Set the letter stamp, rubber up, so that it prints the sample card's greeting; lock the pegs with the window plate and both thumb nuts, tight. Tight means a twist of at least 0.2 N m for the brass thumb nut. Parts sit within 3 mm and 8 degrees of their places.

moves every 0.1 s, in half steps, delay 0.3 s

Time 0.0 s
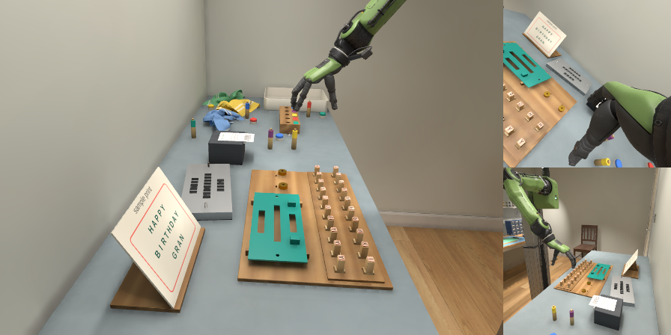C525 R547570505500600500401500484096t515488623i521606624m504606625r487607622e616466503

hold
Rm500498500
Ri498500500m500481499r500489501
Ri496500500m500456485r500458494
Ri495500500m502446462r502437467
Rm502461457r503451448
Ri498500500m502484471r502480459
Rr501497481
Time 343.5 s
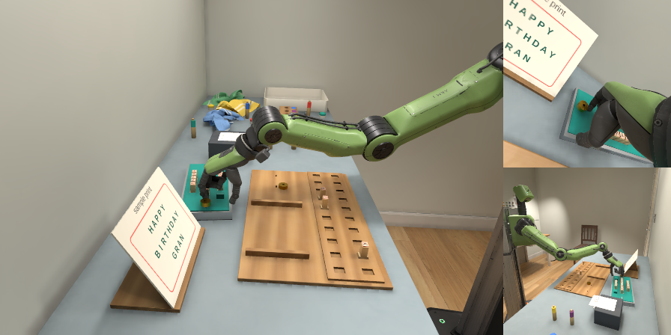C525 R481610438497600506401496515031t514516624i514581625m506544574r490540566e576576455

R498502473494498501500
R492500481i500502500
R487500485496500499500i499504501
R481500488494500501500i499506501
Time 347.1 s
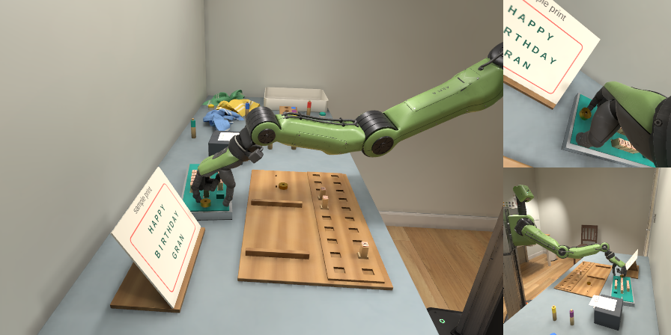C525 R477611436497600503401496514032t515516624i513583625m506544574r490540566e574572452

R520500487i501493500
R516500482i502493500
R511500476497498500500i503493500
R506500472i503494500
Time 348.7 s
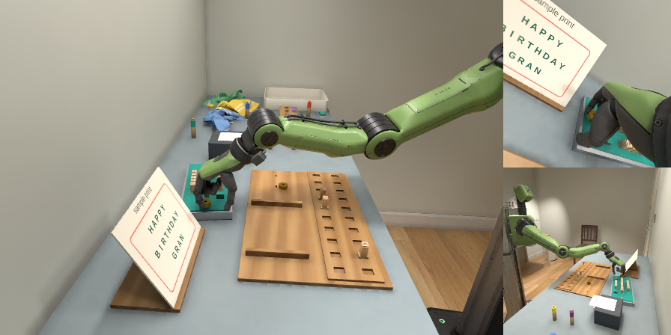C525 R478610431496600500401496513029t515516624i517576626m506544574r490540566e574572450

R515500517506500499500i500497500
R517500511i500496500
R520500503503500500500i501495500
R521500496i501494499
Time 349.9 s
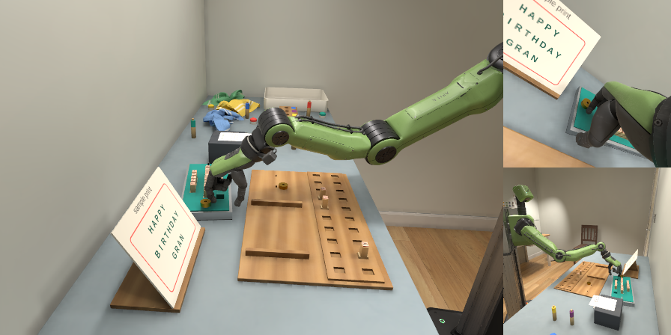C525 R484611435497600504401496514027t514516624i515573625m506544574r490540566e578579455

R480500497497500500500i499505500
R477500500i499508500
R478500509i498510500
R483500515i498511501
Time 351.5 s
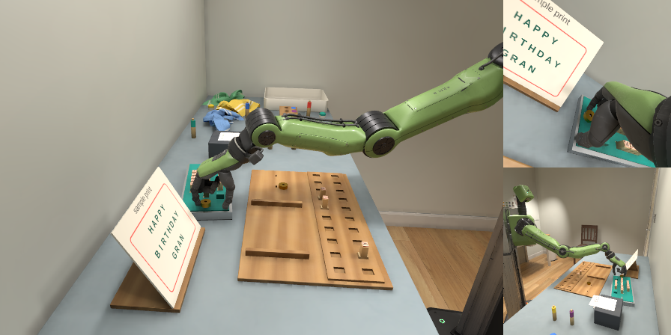C525 R477611433497600501401496514032t514516624i514582625m506544574r490540566e573571450

R521500509504502498500i501491499
R523500500i501490499
R523498493
R519498485i502492499
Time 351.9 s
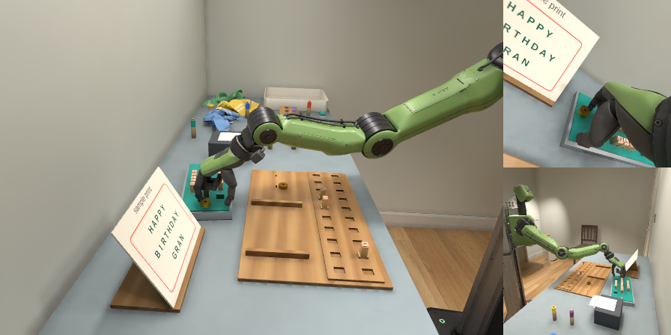C525 R478611437497600504401496515032t514516624i514581626m506544574r490540566e574574453

R514500478499498502500
R508500476497498500500i501499500
R503500477497498500500i500502501
R495500481496500499500i500504501
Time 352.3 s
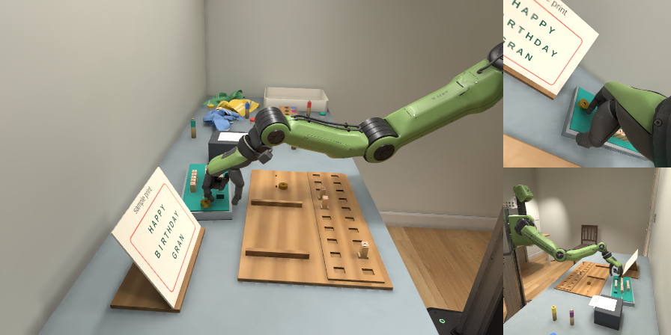C525 R483611437497600505401496515027t514516624i515573625m506544574r490540566e577578455

R489500484494500501500i500505501
R484500485i500506500
R482502491497498500500i499508500
R477502497i499510501
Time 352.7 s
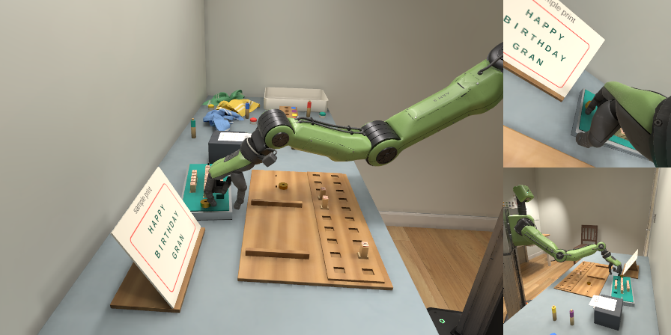C525 R484611433497600503401497514026t515516624i516571625m506544574r490540566e577578453

R478500506i499512501
R481502515i498512501
R484502521i498509500
R490500525503502500500i498506500
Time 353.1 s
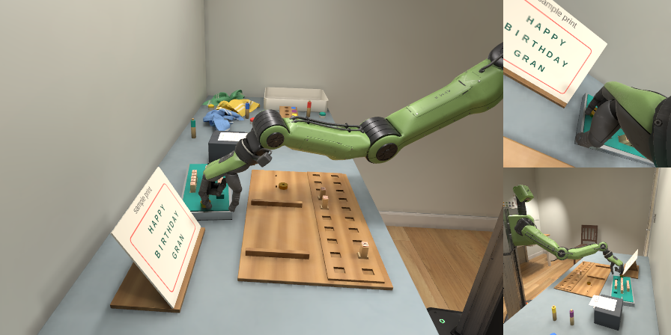C525 R480611430496600501401496513026t515516624i516572625m506544574r490540566e575575450

R499498524503502500500i499501500
R505498519504502501500i500498500
R511500516506500499500i501495500
R515500514i501493500
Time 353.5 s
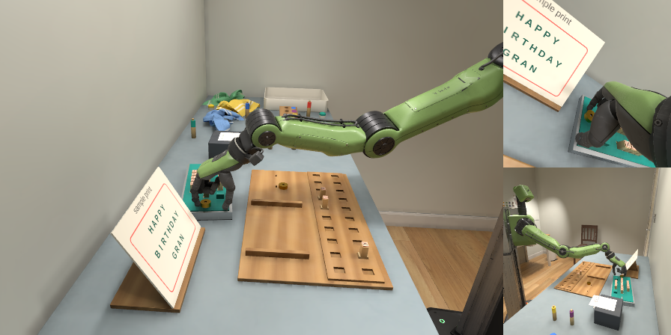C525 R477611433497600501401496514033t515516624i514584625m506544574r490540566e573572450

R520500507503502500500i501493500
R523500503503502500500i501491500
R522500494
R519500485i501491499
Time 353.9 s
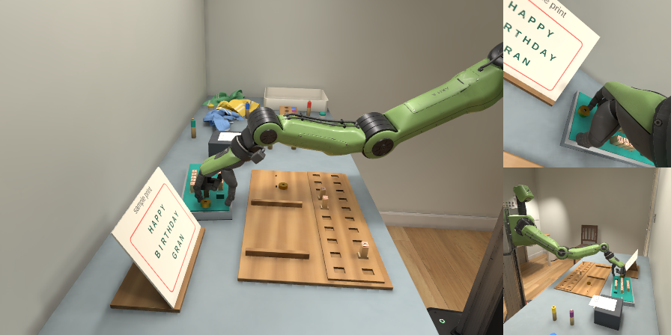C525 R478611437497600504401496514033t514516624i515584625m506544574r490540566e574574453

R516500477498498499500i501492499
R508500473497498500500
R501500473496498502500
R494502478496500499500i501501500
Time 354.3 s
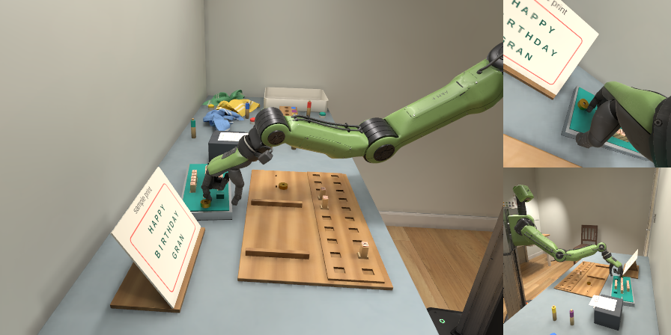C525 R483611437497600505401496515030t514516624i514578625m506544574r490540566e577578455

R488500483496500499500i501503501
R485500486496500502500i500505501
R482502491497498500500i499507501
R478500499497500500500i499508501
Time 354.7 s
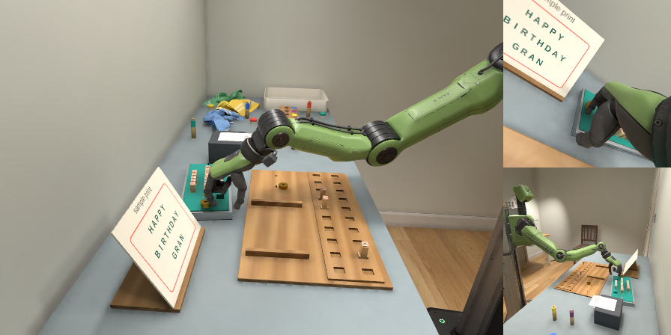C525 R483611432497600503401496514027t515516624i516572624m506544574r490540566e577578453

R478498506i499510501
R479500514i498511501
R484500521503500500500i498510500
R490500525
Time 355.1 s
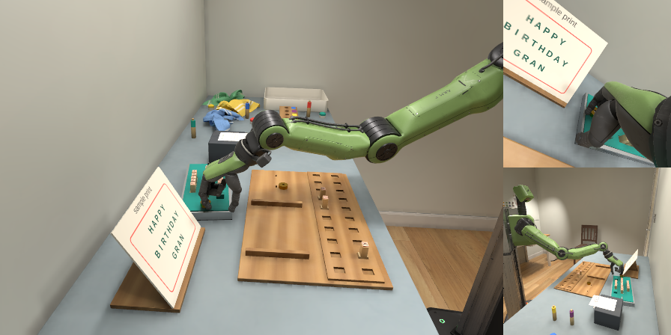C525 R480611430497600500401497514026t515516624i516571625m506544574r490540566e575575450

R499500524504502501500
R506498522504500501500i499499500
R512500517506500499500i500496500
R516500512i500495500
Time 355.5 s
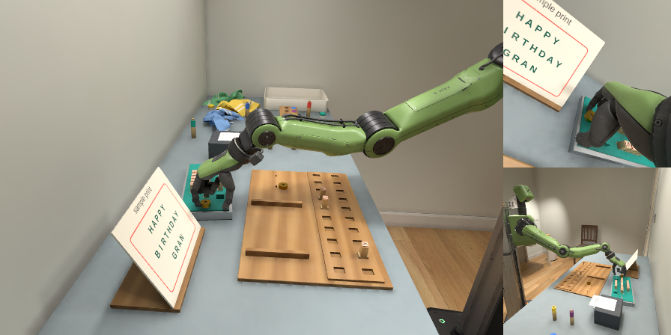C525 R477611433497600501401497514032t515516624i515583626m506544574r490540566e573571450

R520500507503502500500i501494500
R522500501503500500500i501493499
R522500491i501492499
R519500485i502492499
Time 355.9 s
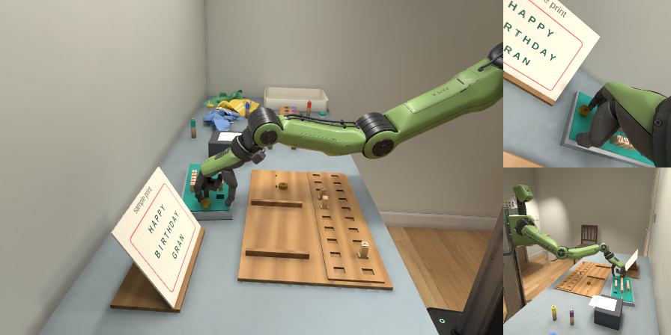C525 R479611437497600504401496514033t514516624i514584626m506544574r490540566e575574453

R514500478498500499500i502493500
R508500473496498499500i503494500
R503500467494498501500i502497501
R498502463494498501500i502501501
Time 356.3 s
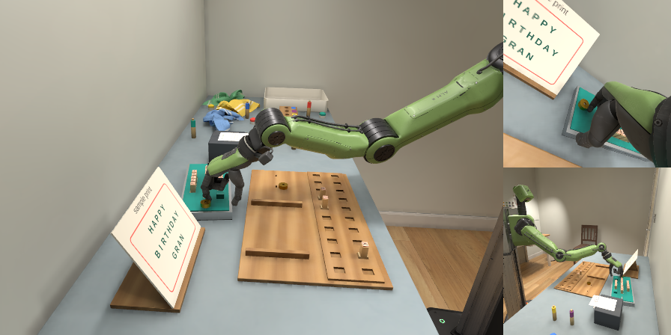C525 R483611437497600506401496515030t514516624i513579625m506544574r490540566e577578455

R488502470493498500500i500503501
R476500479493500502500i499504500
R466498492494500501500
R461498505497500500500
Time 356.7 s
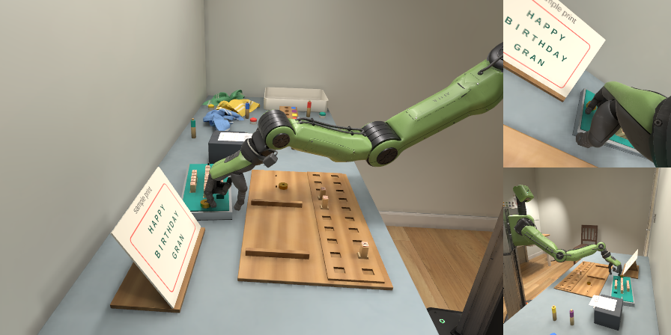C525 R484611431497600502401496514027t515516624i516573625m506544574r490540566e578579453

R475498513
R498500516503500500500
R509500515504500501500
R503498515
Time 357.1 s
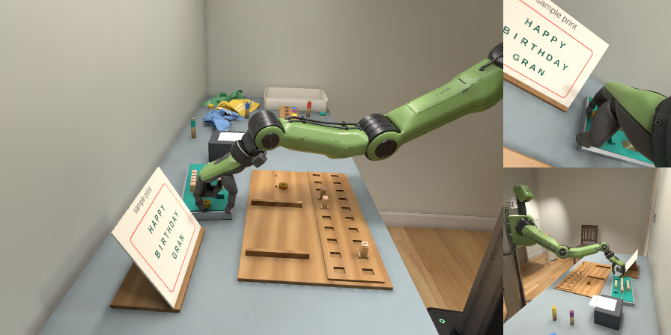C525 R477611429497600498401497514029t515516624i515577625m506544574r490540566e574572449

R497500518503500500500
R497500520
R503500520503502500500
R507500520503502500500i498497500
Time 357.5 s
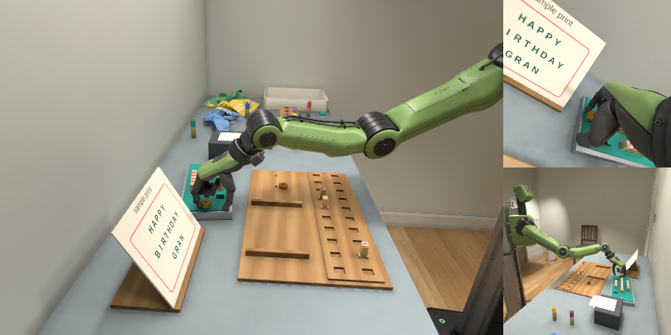C525 R477611431496600500401496513030t515516624i516579625m506544574r490540566e574572450

R503500520
R492500517i499495499
R485500503t500499500i500495499
R482500484494498501500i501499500
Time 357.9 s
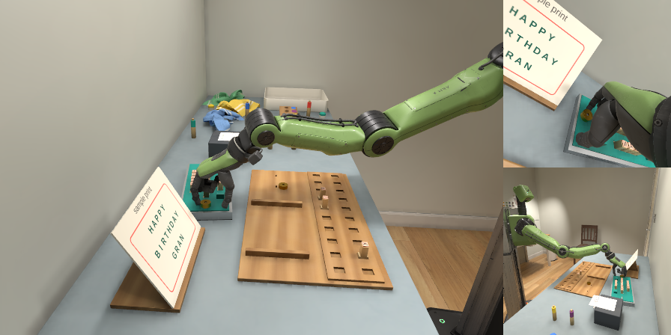C525 R476611435496600502401496514031t515516624i515581626m506544574r490540566e573572451

R492500468493498502500i501501500
R507500465494500501500
R518500476i500501500
R520500493500500500500
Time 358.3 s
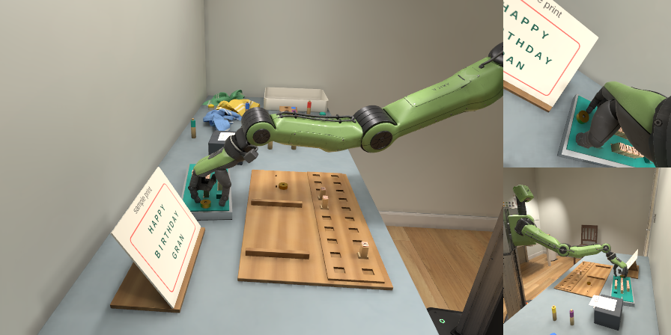C525 R474611436497600501401496514029t514516624i514576625m506544574r490540566e572568450

R514500508503500500500
R502500514503500500500
R498500516503500500500
R498500519503500500500
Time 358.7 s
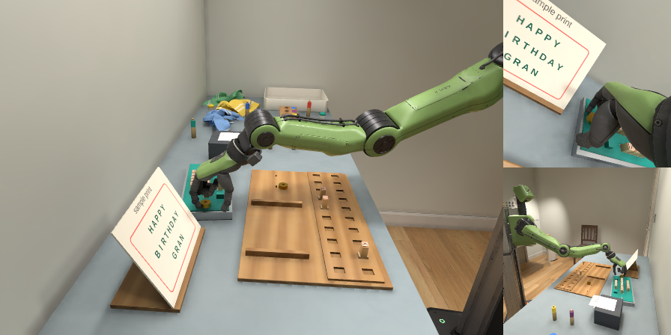C525 R477611431496600499401496514030t515516624i515577625m506544574r490540566e573571449

R501500521504502498500i499498500
R506500522504502498500
R508500516i499495500
hold
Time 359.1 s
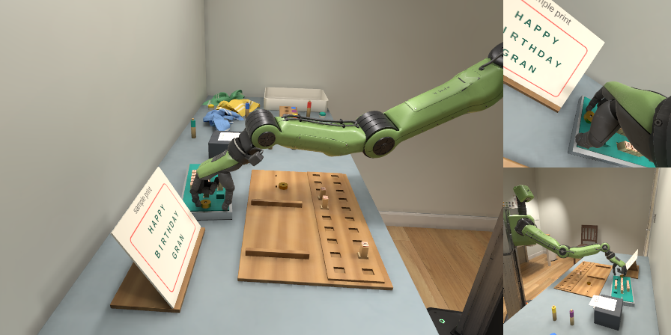C525 R476611433496600501401496513031t515516624i516580625m506544574r490540566e573572450

Ri499493500
Ri500493500
Ri500492500
Ri501492500
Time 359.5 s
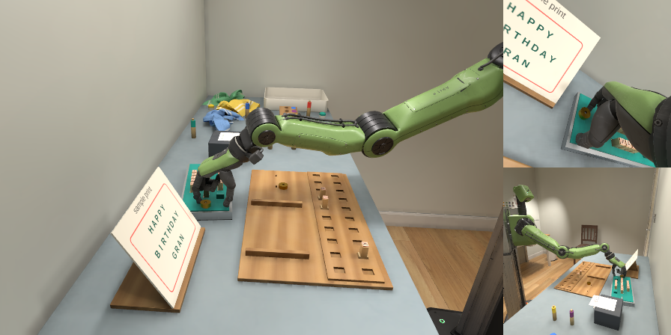C525 R477611436496600503401496514032t515516624i515581625m506544574r490540566e574572452

hold
Ri501492499
R499500502i501492499
R490500507i502491499
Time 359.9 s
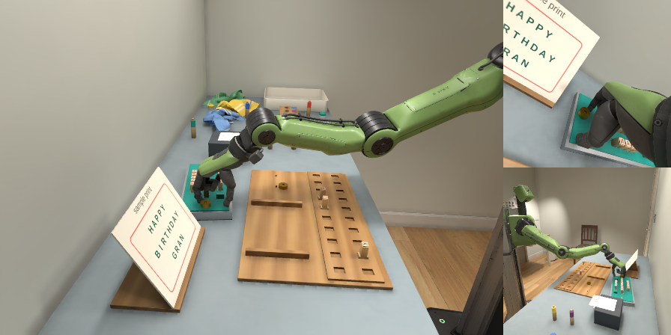C525 R477611436496600503401496514032t515515624i514580626m506544574r490540566e574572452

R483500502
R483500487494500501500
R489500471493500502500i500499499
R504498465494498501500
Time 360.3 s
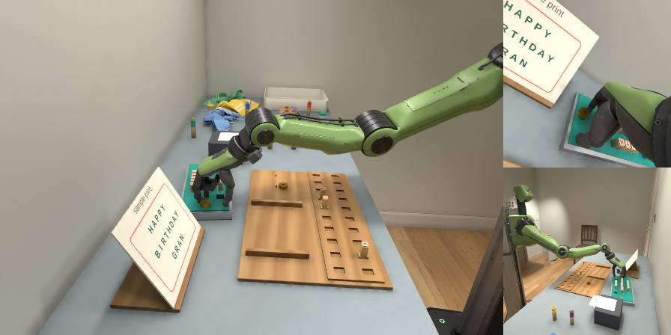C525 R476611437497600503401496514030t515515624i515576625m506544574r490540566e573571452

R516500472i500504500
R520500490500500500500i499505501
R515500507503500500500i499505501
R505500514503500500500
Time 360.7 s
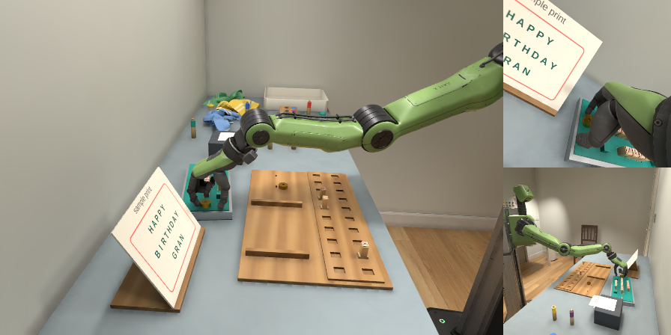C525 R474611432496600499401497514028t514515624i516572624m506544574r490540566e572568449

R498500516
R497500520503502500500
R500500523
R504500521504502498500
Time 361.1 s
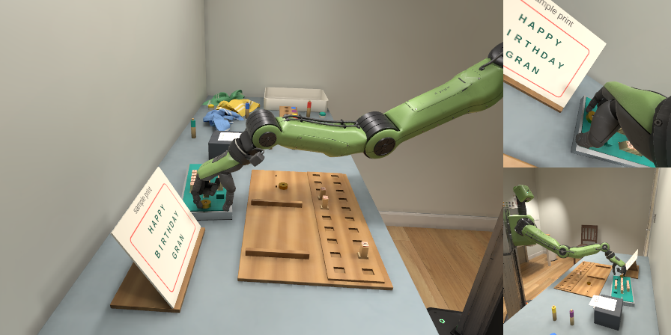C525 R477611431496600500401496513031t515516624i516578625m506544574r490540566e574572450

R504500518i499496500
R494500518503500500500i499495500
R484500508500500500500i500495500
R481500488494500501500
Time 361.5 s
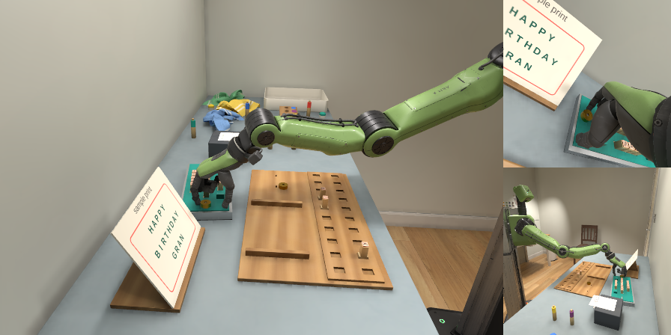C525 R476611435497600502401496514032t515516624i515582626m506544574r490540566e573572451

R489500471493500502500i501500500
R504498465494500501500
R516498472497500500500i500501500
R521500489502500501500
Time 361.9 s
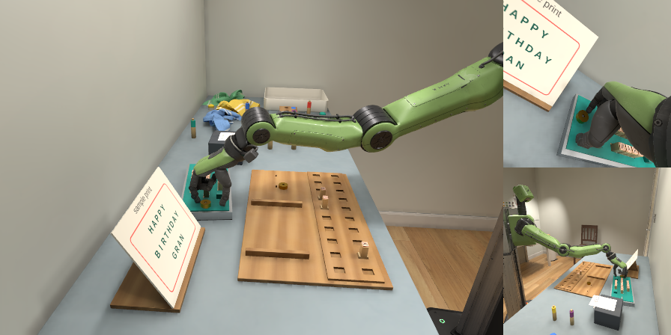C525 R474611436497600501401497514030t515515624i514576626m506544574r490540566e571568450

R516502505
R505500514503500500500
R498500516
R497500520504500498500
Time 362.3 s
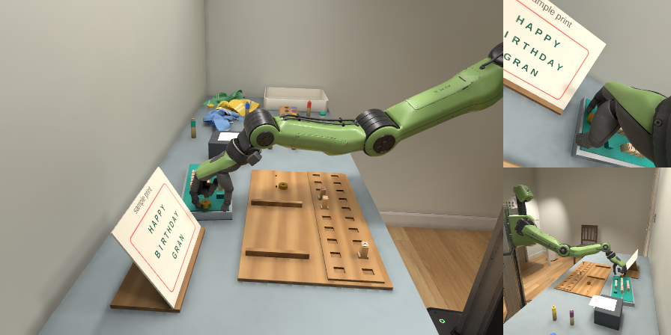C525 R476611431496600499401496514030t515515624i515577626m506544574r490540566e573571449

R501500521
R504500521503502500500i499497499
R503500520503502500500i499495499
R493500520i499494499
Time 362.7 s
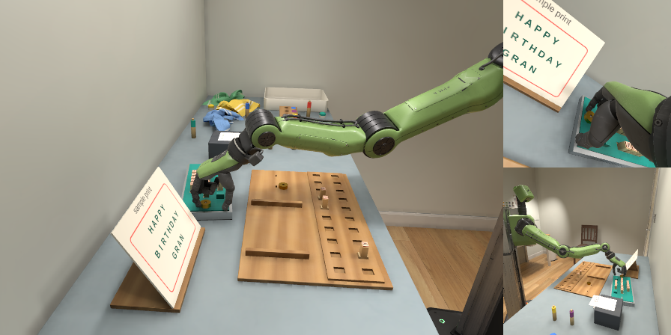C525 R476611433496600501401496513032t515515624i516580626m506544574r490540566e573571450

R485500509498500499500i500494500
R481500488494500501500i500497500
R489500471493500502500i500501500
R505498464494500501500
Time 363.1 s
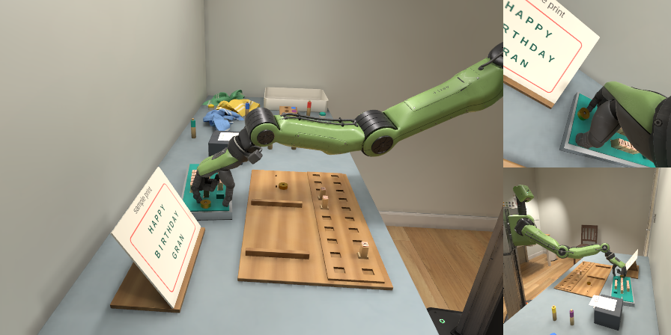C525 R476611437497600503401496514031t515515624i515578625m506544574r490540566e573571452

R516500472i500502500
R520500490502500501500
R515500507
R505500514503500500500
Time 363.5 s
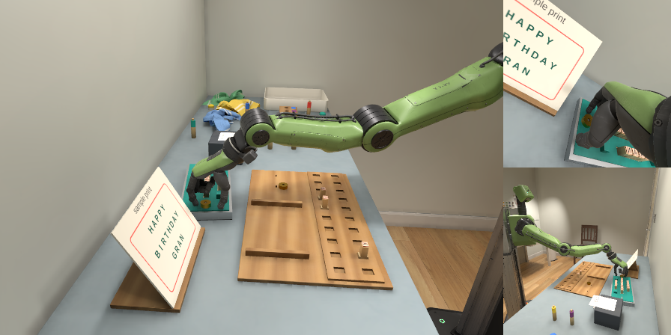C525 R474611432496600499401497514030t514515624i515577625m506544574r490540566e572568449

R498500516
R498500519504500498500
R501500521i499498500
R506500522504502498500i499497500
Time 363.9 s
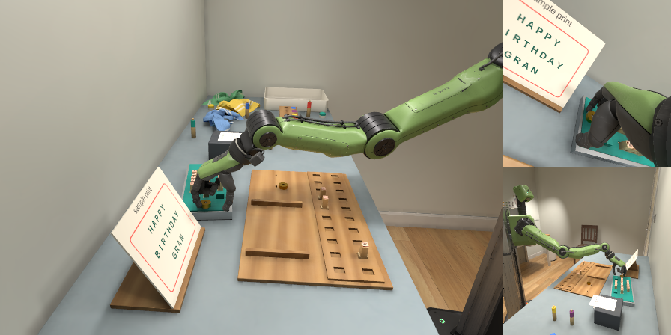C525 R477611431496600500401496514031t515515624i515579625m506544574r490540566e574572450

R503500520i499495500
R492500517i500494500
R484496508i500494500
R482488494495500496500i500498500
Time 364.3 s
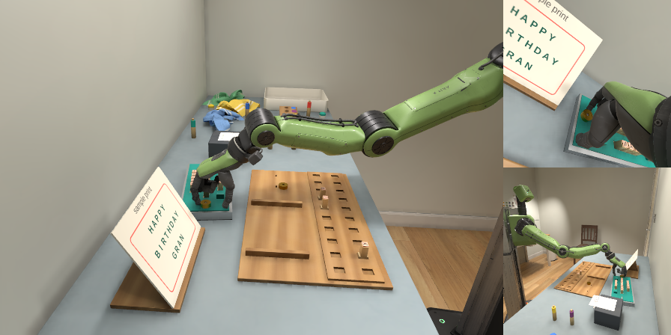C525 R477611435497600502401496514033t515515624i515582625m506544574r490540566e573572451

R487484485495500494500i500501500
R494488488
hold
Ri500501500
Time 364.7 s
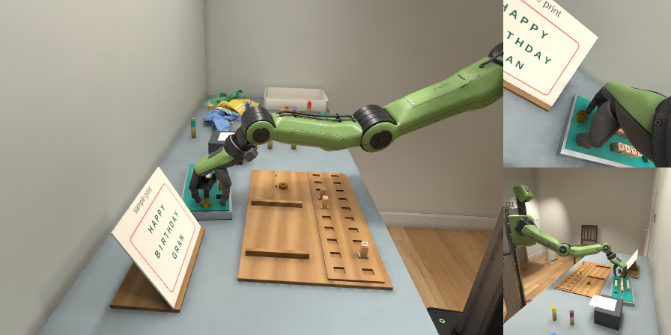C525 R474610437498600502401498514030t515515624i515575625m506544574r490540566e571567450

hold
hold
hold
hold
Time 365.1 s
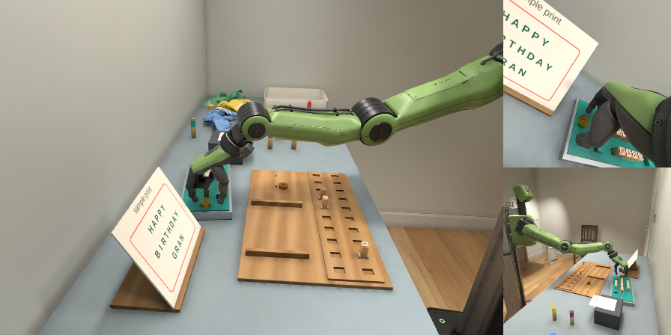C525 R473609435500600500401500514030t515515624i515577625m506544574r490540566e570563448

Ri500501500
R500498500t500495501i501507501m499500508
Rt500486501i504516501m498507528
Rt500478500i506519500m499534546
Rt501479498i506516499m500556539
Rt501487498i505511499m500551520
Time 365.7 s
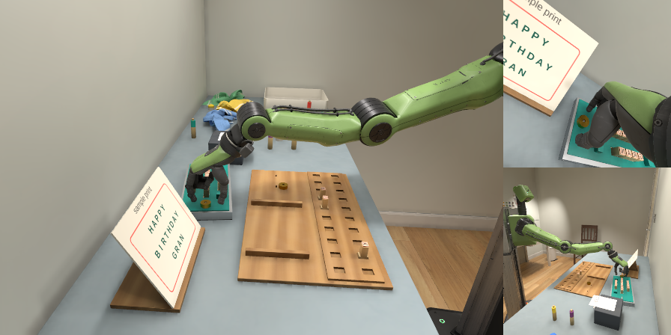C525 R473609435500600500401500514036t515512625i515583626m506543580r490540566e570563448

Ri503507498m502529503
Rm501511499
hold
R500500500502498501500t500506501i501495500m501493500
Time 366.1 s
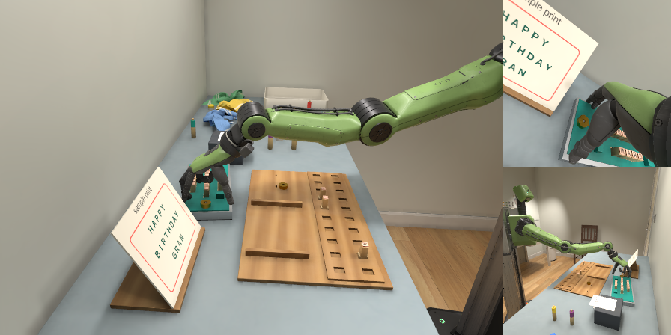C525 R473609435500600500401500514096t515489623i523604625m505600626r490540566e570563448

R500502497506490502500t500514501i501491500m500487500
R500504497510484500500t499515501m500487500
R498504496512482501500t499512500i500496498m500488500
R497502498513480503500t500512500i500493499m500488500
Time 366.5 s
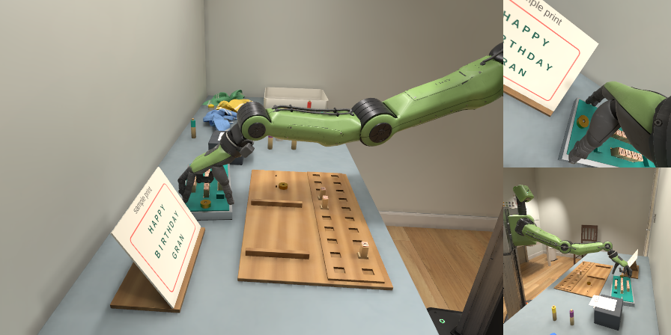C525 R473609435499600501401499513092t516492624i524597627m506601625r490540566e570563449

R498504496513480503500t500512500i500490500m500488500
R498502496513482503500t500511500i500488500m500488500
R498502496513482503500t500503500i500488500m500495500
R497502498510484503500t500502500i500495500m500496500
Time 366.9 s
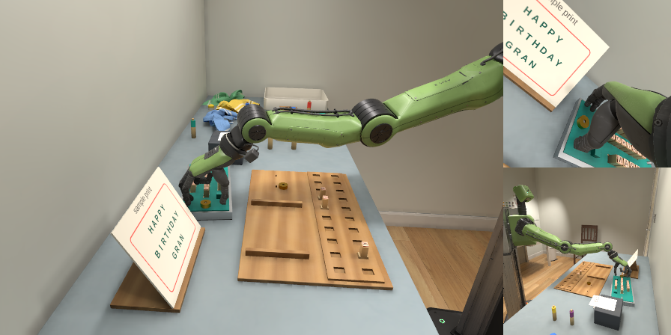C525 R473610435498599510400498499061t515510625i524588626m506584625r490540566e570564448

Rt500502500i500496500
Rt500499500i500499500m501500500
R500500500500500500500t500504499i500496499m500498499
Rt500502500i500499500m500499500
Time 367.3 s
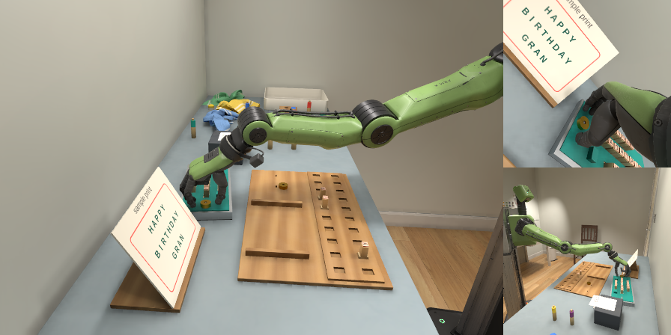C525 R472610435494598518401496487044t515517625i524576626m506575625r490540566e570564448

Rt500507499i500497499m500497499r500500499
Rt500501500i500501500m500500501r500500501
Rt500499500r500500501
hold
hold
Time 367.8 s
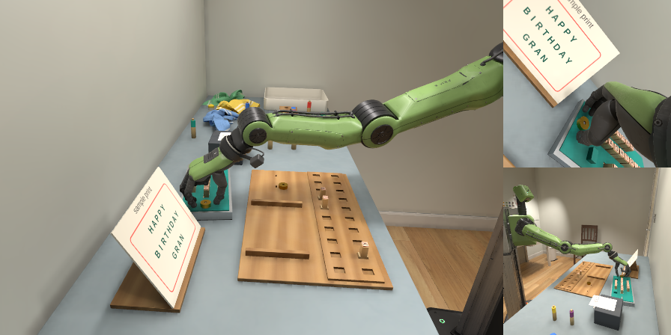C525 R472610435494598518401496486038t515520624i524573625m506573625r490540565e570564448

hold
R501502498
R501506498
R500508500
R500506500
hold
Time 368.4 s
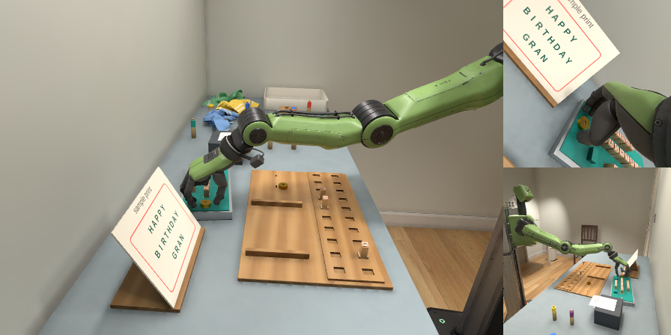C525 R472610434494598518401496486039t515520624i524574625m506574626r490540566e570564448

R500504500
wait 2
Rt500504500i500496500m500494499
hold
Ri500496500m500495500
Rt501504500i500496500m500496500
